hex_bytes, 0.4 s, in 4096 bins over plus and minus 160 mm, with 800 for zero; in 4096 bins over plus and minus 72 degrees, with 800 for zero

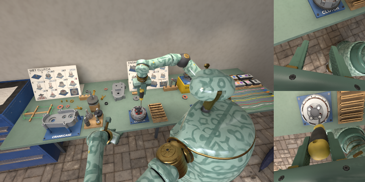R 28 583 631, -1 100 2, 97 1 24, 32. L -121 691 399, 29 74 60, 90 0 -43, 42. Base. Camera 865, 0 67 75, 100 1 0

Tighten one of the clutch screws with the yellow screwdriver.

8008069137FD7FF85FCBC8008008008008008009DA800800800
